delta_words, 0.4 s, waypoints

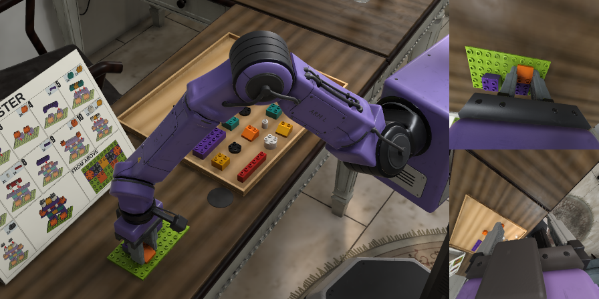R 308 767 1538, 0 100 0, 98 0 21, 94. L -163 1044 746, 0 100 0, -55 0 -83, 30. Camera 1069, 0 71 70, 100 0 0

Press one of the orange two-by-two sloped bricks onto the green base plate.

R left 2 tipaway 0 L right 1 down 1 open 11
